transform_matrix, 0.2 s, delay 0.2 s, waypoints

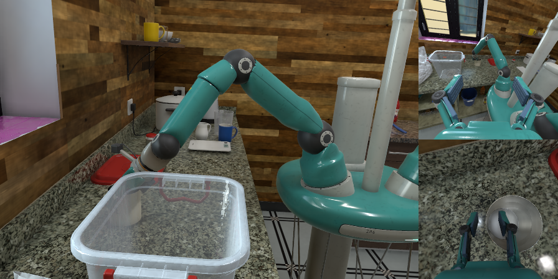R 204 -781 905, -15 -64 -76, -97 23 0, 42. L 347 116 1313, -33 -94 -9, -94 31 12, 96. Camera 1020 -512 1324, -96 -1 -27, -3 100 5
right matrix: -0.173 -0.973 -0.151 0.204 -0.735 0.230 -0.637 -0.781 0.655 0.001 -0.756 0.905; gripper: 0.042
left matrix: 0.080 -0.942 -0.326 0.347 -0.127 0.315 -0.941 0.116 0.989 0.117 -0.095 1.313; gripper: 0.096

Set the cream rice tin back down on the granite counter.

right matrix: -0.184 -0.971 -0.150 0.203 -0.730 0.237 -0.640 -0.761 0.658 -0.008 -0.753 0.955; gripper: 0.082
left matrix: 0.080 -0.942 -0.326 0.346 -0.127 0.315 -0.941 0.116 0.989 0.116 -0.095 1.313
